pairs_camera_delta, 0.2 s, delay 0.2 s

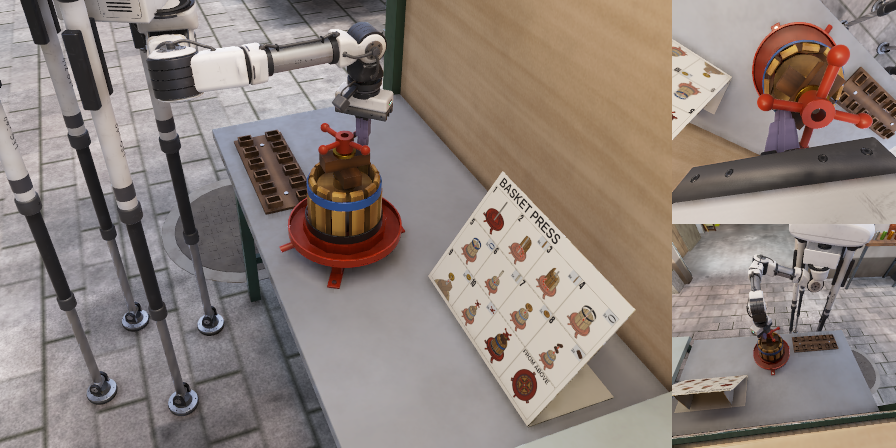R 58 -177 1384, 0 76 65, -93 -24 29, 0. Base. Camera 1798, -1 -77 -64

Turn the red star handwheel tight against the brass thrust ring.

position x=-1 y=+1 z=-2 rotation rx=-0.1 ry=+0.0 rz=+0.0 | base forward=+0 left=+0 turn_left=+0.0
